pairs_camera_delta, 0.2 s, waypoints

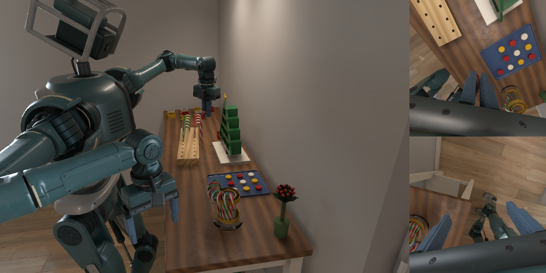R -117 211 620, 3 92 40, -80 26 -54, 96. L 9 -99 1152, 1 91 41, 81 23 -54, 8. Base. Camera 679, -3 -92 -40

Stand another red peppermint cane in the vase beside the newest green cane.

R: position x=+0 y=+0 z=+0 rotation rx=+0.0 ry=+0.0 rz=-0.1 | L: position x=+10 y=+29 z=-64 rotation rx=-0.5 ry=-15.7 rz=-7.7 grip=-1 | base forward=+0 left=+0 turn_left=+0.0
